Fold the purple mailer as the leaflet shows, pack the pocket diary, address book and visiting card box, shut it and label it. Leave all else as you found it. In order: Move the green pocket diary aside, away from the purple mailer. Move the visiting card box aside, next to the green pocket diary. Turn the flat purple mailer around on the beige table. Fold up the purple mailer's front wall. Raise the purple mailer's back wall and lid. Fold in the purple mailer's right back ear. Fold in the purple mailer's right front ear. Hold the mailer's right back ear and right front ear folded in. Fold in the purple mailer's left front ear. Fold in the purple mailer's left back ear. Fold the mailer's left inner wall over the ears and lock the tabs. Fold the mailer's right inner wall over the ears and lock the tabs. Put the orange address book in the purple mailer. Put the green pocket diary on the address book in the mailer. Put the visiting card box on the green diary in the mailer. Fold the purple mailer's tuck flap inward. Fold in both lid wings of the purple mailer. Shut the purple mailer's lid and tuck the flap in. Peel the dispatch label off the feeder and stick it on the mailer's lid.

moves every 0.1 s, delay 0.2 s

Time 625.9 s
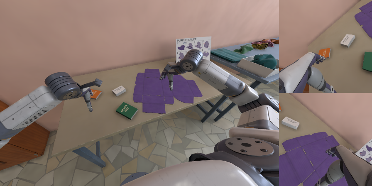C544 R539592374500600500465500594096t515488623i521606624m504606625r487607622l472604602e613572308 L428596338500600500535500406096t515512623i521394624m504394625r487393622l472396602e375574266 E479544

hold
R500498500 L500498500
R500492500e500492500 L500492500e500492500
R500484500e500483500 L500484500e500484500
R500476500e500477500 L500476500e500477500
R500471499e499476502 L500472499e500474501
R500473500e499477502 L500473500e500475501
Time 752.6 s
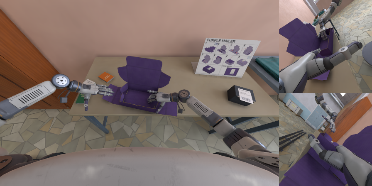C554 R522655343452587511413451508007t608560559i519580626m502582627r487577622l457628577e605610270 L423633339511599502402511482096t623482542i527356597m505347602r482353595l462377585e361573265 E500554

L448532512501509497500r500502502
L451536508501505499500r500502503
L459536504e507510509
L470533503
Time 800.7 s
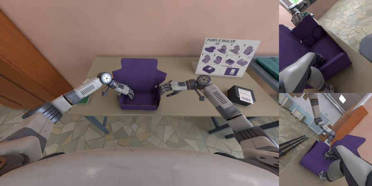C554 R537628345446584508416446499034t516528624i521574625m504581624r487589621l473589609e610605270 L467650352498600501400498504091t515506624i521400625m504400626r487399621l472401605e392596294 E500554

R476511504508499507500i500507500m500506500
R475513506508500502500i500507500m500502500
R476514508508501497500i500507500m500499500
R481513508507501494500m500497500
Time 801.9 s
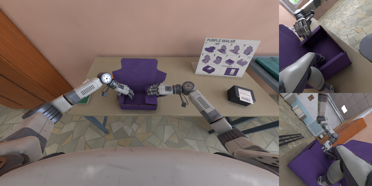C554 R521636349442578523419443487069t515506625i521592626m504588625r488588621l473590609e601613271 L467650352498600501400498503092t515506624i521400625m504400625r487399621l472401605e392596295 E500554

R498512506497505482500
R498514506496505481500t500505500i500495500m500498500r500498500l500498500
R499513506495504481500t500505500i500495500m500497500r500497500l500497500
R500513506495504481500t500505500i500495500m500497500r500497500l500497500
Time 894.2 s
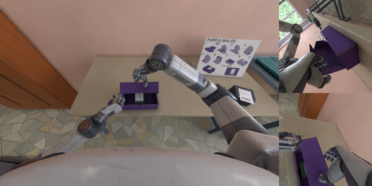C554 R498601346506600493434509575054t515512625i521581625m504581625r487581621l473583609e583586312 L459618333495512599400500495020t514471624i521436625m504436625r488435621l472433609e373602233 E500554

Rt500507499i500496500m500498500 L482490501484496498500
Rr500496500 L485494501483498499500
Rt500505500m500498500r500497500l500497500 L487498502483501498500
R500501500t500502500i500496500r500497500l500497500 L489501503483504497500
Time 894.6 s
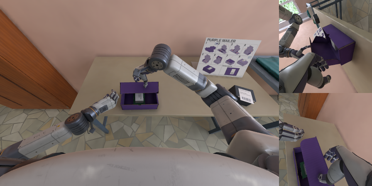C554 R498601346506600493434509575050t515515624i521580625m504580625r487577621l473578609e583586312 L451614333490534593401501489020t514471624i521436625m504436625r488435621l472433609e362585243 E500554

Rr500497500 L490504504484506496500
Rt499500500i500497500 L491504505485507495500
L491505506486507494500
Rt500499500i500498500 L492505506488507494500
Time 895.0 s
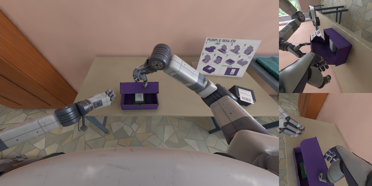C554 R498601346506600494434509575048t515516624i521579625m504578625r487573621l473575609e583586312 L447616334497554584400502495020t514471624i521436625m504436625r488435621l472433609e358570249 E500554

L495505505490506495500
L496504504492505495500
L497503504492505496500
L496503505492504496500e500492508
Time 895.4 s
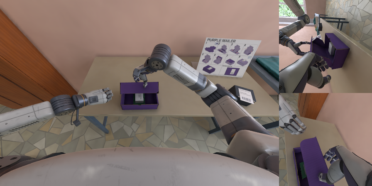C554 R498601346506600494434509575048t515515624i521579625m504578625r487573621l473575609e583586312 L445618336508566574400509503020t514471624i521436625m504436625r488435621l472433609e356562253 E500554

L497504506491505496500
L498505507490506495500
L499503505492506496500
L500501503496503497500
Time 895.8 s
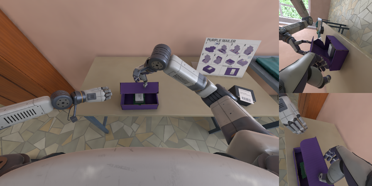C554 R498601346506600494434509575048t516515624i521579625m504578625r487573621l473575609e583586312 L443620338516573566401515507020t514471624i521436625m504436625r488435621l472433609e357561256 E500554

hold
hold
hold
L499502505494503499500
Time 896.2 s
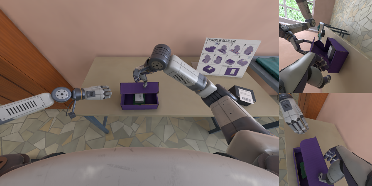C554 R498601346506600493434509575049t516515624i521579625m504578625r487573621l473575609e583586312 L443621339521576561402519510020t514471624i521436625m504436625r488435621l472433609e357562257 E500554

L499504510489506497500
L500504517485507495500
L501503520485507495500
L501502524485507495500
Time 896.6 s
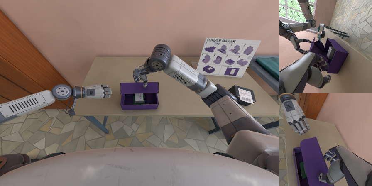C554 R498601346506600494434509575049t516515624i521579625m504578625r487573621l473575609e583586312 L443622341526581553403523513020t514471624i521436625m504436625r488435621l472433609e359566262 E500554

L501502526485507496500
L502503530484507496500e521515540
L503503532484507496500e525513543
L504504535484507497500e531512546
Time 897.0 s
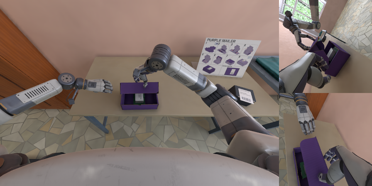C554 R498601346506600494434509575049t516515624i521579625m504578625r487573621l473575609e583586312 L444623350536588532407532517020t514471624i521436625m504436625r488435621l472433609e365573275 E500554

L507506537485506497500e537512548
R501502497503500503500 L513509540485505498500
R501503494505500505500i500499500 L522514542486504500500
R502504491507499507500 L535516537489502501500
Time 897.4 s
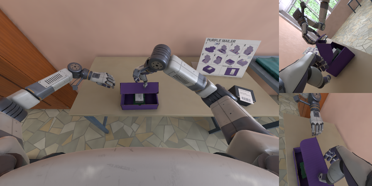C554 R498601346506600494434508575049t516515624i521579625m504578625r487573621l473575609e584587311 L446626363543590509410541517020t514471624i521436625m504436625r488435621l472433609e380578294 E500554

R502504491508499508500 L546518529493500502500
R502506490509500508500 L548519518496499502500
R502506490509500508500 L544517511498499501500e536506518
R502507491509500508500 L537515505e526505511
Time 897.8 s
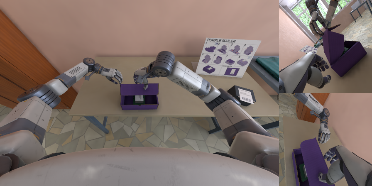C554 R498602343497600503434495575049t515515624i521579625m504578625r487573621l473575609e589592305 L460632375542590495411543514020t514471624i521436625m504436625r488435621l472433609e401582310 E500554

R502508492509500508500 L531513502e519505507
R501509492509500508500 L528512500
R501509493509500508500 L527512499
R502509493509500508500 L527511498
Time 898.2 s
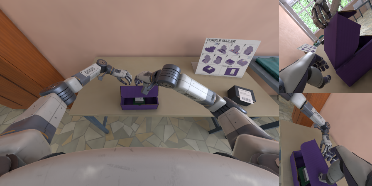C554 R498605341486598516435479573049t515515624i521579625m504578625r487573621l473575609e596597297 L475637377542591494410542513020t514471624i521436625m504436625r488435621l472433609e410584313 E500554

R502509493509500508500 L524510497
R502510493508500508500 L515506494
R502511494508500508500 L506503490
R502513494509500508500 L501501491
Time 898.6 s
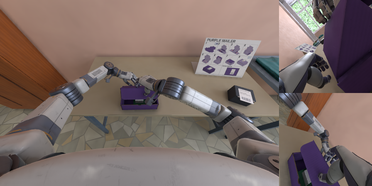C554 R498608338476593527438464570049t515515624i521579625m504578625r487573621l473575609e601602287 L485641376542591494410542513020t514471624i521436625m504436625r488435621l472433609e415587314 E500554

R502514495509500508500
R502515497508500507500
R502515499507500506500
R502516500506500505500t499500500 L500500499i500499501
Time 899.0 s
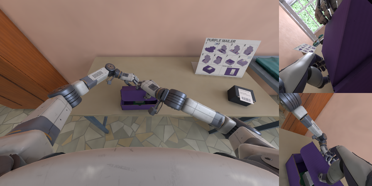C554 R499612336467587537443450565049t516515624i521579625m504578625r487573621l473575609e605607275 L486642374542591494410542513020t514471624i521436625m504436625r488435621l472433609e413588312 E500554

R502518500505500504500
R501520500 Li500498501
R500523499500500500500
R499520499497500497500
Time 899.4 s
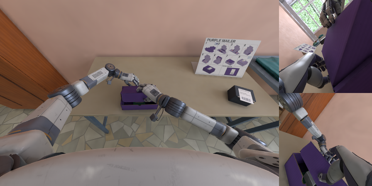C554 R499618336461582543446442561049t516515624i521579625m504578625r487573621l473575609e606611267 L486642374542591494410542513020t514471624i521436626m504436625r488435621l472433609e412588312 E500554

R499516499495500496500
R499512499495500495500 Li501499500
R499510499495500495500
R499508498494500494500
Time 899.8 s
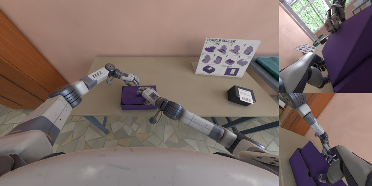C554 R499624335464584540444446563051t517513624i521580625m504578625r487573621l473575609e605611267 L486642374542591494410542513020t514471624i521435626m504436625r488435621l472433609e412588312 E500554

R500506496494500494500
R500505493494500494500
R500505491494500495500
R500506491494500495500t500498500i500501500m500502500r500509500l500508500
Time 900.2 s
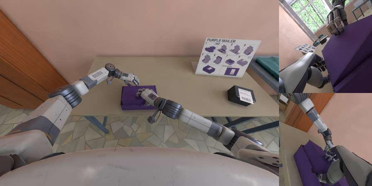C554 R499627333470589534441455567050t515514624i521580625m504578625r487573621l473575609e604610270 L486642374542591494410542513020t514471624i521435626m504436625r488435621l472433609e412588312 E500554

R500508493495500495500m501503500e499497509
R500512496495500495500r500507500e498498508 Li500500499
R500515498495500495500i501499500
R499515499495500496500
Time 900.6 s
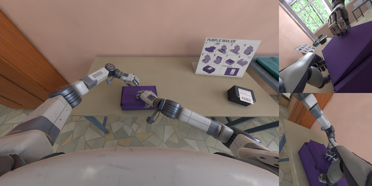C554 R499630330476593527438464570054t515513624i521582625m504582625r487581621l473582609e603610273 L486642374542591494410542513020t514471624i521435626m504436625r488435621l472433609e412588312 E500554

R499514499496500497500m500499501
R500509500i500499500
R500505500 Li500500501
R500504500499500499500m500498501
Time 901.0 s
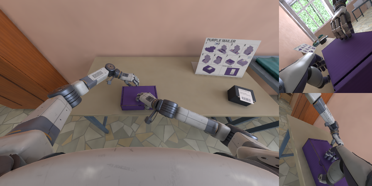C554 R499635329480596522437470572054t515512624i522581625m504582625r487581621l473583609e602610274 L486642374542591494410542513020t514471624i521436625m504436625r488435621l472433609e412588312 E500554

hold
hold
R504492497t500506500i500494500m500493500r500494500l500495500 L496489504t501496500i500506500m500504500r500504500l500506500
R509480494t500512500i500488500m500488500r500488500l500489500 L491476507
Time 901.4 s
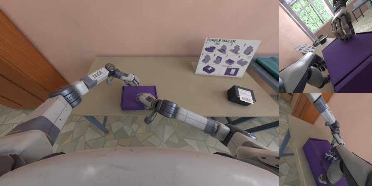C554 R499635329481596522437470571054t515512624i521581625m504582625r487581621l473583609e601611274 L486642374542591494410542513020t514471624i521435626m504436625r488435621l472433609e412588313 E500554

R519466499t500512500i500488500m500487499r500488500l500489500 L483463506i500506499m500505500r500504500l500506500e481480502
R530463503t500503500i500498500m500499500r500494500l500494500 L477458500t500497500i500506499m500505500r500504500l500506500e472477498
R544471504501501500500t501514497i499493498m500496499r500497500l500497500 L474459491500500502500i500505500m500505500r500504500l500506500
R554483502502502500500t500501500i500499500m500499500 L475466485500499504500t500497500m500505500r500504500l500506500
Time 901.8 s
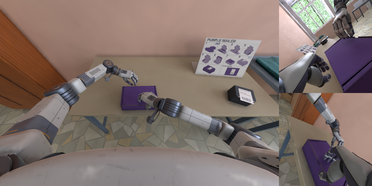C554 R504626328481596522437471572032t515523624i521569625m504570625r487570622l473572609e608604275 L481632375542591494410542513011t515467624i521442625m504440625r488439621l472439609e406581313 E500554

R560493498503506500500t501511498i500492499m500495499 L485479481499498509500t500497500i500504500m500505500r500504500l500504500
R562497495505509500500t499497501i500501501m500498500 L496491482499496513500t500497500i500504500m500505500r500504500
R561499493508511499500t500507498i500497499m500498499 L504500484499495516500t500497500r500504500
R562500493509513498500t499495502i500503501m500500501 L505502486499495517500t500496501r500504500
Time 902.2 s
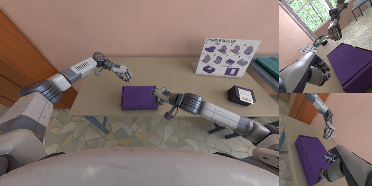C554 R526620329482595525441469574021t516530623i521565625m504568625r487568622l473570609e626587261 L473620370534594495407535511002t515464624i521447625m504447625r488445621l472446610e394574309 E500554

R558500493509514498500t500496501 L505502487499496517500
R556501492509514499500 L505502487500496517500t500495500e500479506
R554501492510514499500i500501500 L506503488500496516500t500492497i499505498m500502499e502478507
R552501492510514499500e503430503 L506503489500496515500t502482492i499511496m500505498
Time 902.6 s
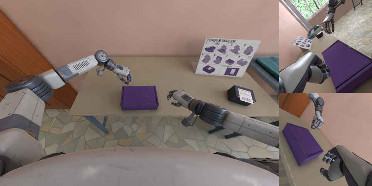C554 R550619327490591539454461579025t515527624i521567626m504568625r487568622l473570609e636562246 L474621364512599495401513505000t515460625i521449626m504449625r488449621l472447610e392567310 E500554

R550500493510515499500 L505503491499496513500t501487494i499509496m500504498
R551499494510515499500 L504503493499497510500t501496499i500504499m500501500
R549499493510515499500 L503502495499498506500t501499500i499503499
R549500493511515499500 Li500503499
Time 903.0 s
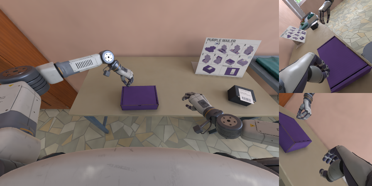C554 R570619324500586552468451581026t515526624i521568625m504568626r487568622l473570609e637539247 L476622360493600495400493499000t515457623i521449626m504451625r488449621l472447610e394560313 E500554

R548501493510515499500 Lt500498499i500502499m501500500
R548501493510515499500 Lt500498499
R547501494510515498500 Lm500499500
R547501494510516498500
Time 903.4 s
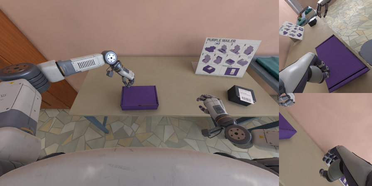C554 R590619322512577562484440578026t515526624i521568625m504568626r487568622l473570609e636533247 L476622359490599494401490498000t514460624i521451625m504451625r488449621l472447610e395560313 E500554

R546502494510516498500 Lt501496499
R546502493510515499500
R547502493510515499500 Lm500501500
R548501494510515499500
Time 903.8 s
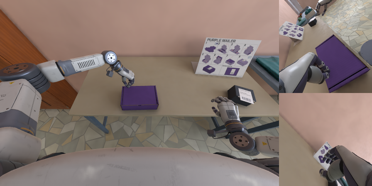C554 R609619320527568568498430571026t515526624i521568625m504568626r487568622l473570609e636535246 L476622359490599494401490498000t514461624i521451625m504450625r488449621l472447610e395560313 E500554

R549501494510515498500
R550501494509515498500 Li500499500
R551501494509515498500 Lt501497499
R554501494510516499500
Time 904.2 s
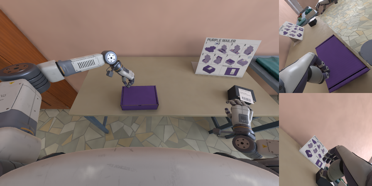C554 R629619317542558570510420560026t515526624i521568625m504568626r487568622l473570609e637539245 L476622359490599494401490498000t514461624i521451625m504451625r488449621l472447610e395560313 E500554

R556501494510515499500
R557503495508513499500
R548515503505509499500 Lt501496498
R535529512
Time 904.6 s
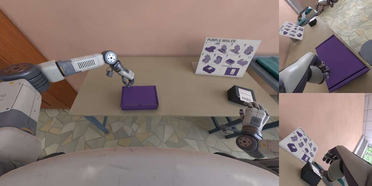C554 R651619315556548567519413546026t515526624i521568625m504568626r487568622l473570609e637543244 L476622359490599494401490498000t514461624i521452625m504451625r488449621l472447610e395560313 E500554

R519535516
R509531514
R502519509
hold
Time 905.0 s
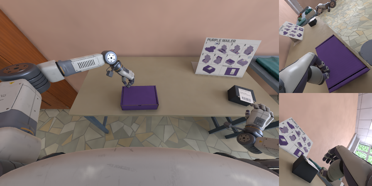C554 R664629319560546566521412542026t515526624i521568625m504568626r487568622l473570609e637557244 L476622359490599494401490498000t514461624i521452625m504451625r488449621l472447610e395560313 E500554

hold
hold
hold
hold
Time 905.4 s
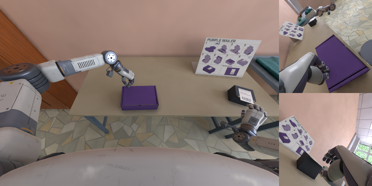C554 R664632320560546565521412542026t515526624i521568625m504568626r487568622l473570609e637559244 L476622359490599494401490498000t514461624i521452625m504451625r488449621l472447610e395560313 E500554

hold
R500500499
hold
Lt500496499i501498500
hold
R500499500
Li500498500
R504501504
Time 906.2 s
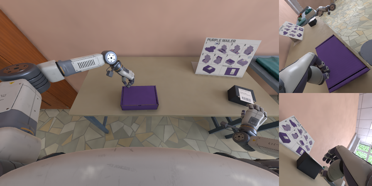C554 R664632320560546565521412542026t515526624i521568625m504568626r487568622l473570609e637559244 L476622359490599494401490498000t514461624i522452625m504451625r488449621l472447610e395560313 E500554

R510504513
R515505520
R517505523
R516504521
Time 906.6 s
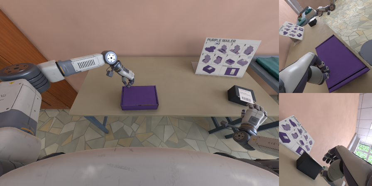C554 R666633323560546565521412542026t515526624i521568625m504568626r487568622l473570609e637561244 L476622359490599494401490498000t514461624i521452625m504451625r488449621l472447610e395560313 E500554

R514503519
R512501517
R512501516
R510501512
